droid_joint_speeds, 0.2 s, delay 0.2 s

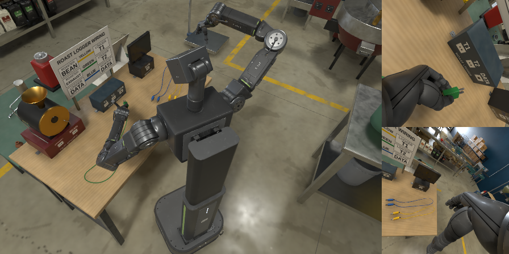R joints -10 128 32 106 -70 63 -143, 487 -294 1361, 0 0 -100, 100 0 0, 81, tips 13 -10 103, 18 89 104, 3 89 105, -11 90 102, -24 88 86. L joints 20 35 -37 98 21 -48 160, 592 160 946, 72 -66 -22, -23 -52 82, 8, tips 12 -28 104, 19 -49 105, 5 -48 105, -8 -35 47, -18 -35 43. Torso joints 842. Base. Camera -504 370 2096, 52 -34 -79, -49 -87 5

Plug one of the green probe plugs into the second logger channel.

[0.00, 0.00, 0.00, 0.01, -0.01, 0.00, 0.00, 0.00, 0.000, 0.000, 0.000, 0.000, 0.000, 0.000, 0.000, 0.000, 0.000, 0.000, 0.000, 0.000, 0.000, 0.000, 0.000, -0.05, -0.59, 0.64, -0.32, 0.13, -0.09, -0.20, 1.00, 0.000, 0.000, 0.000, 0.000, 0.000, 0.000, 0.000, 0.000, 0.000, 0.000, 0.000, 0.000, 0.000, 0.000, 0.000, 0.002, 0.000, 0.000, 0.00]
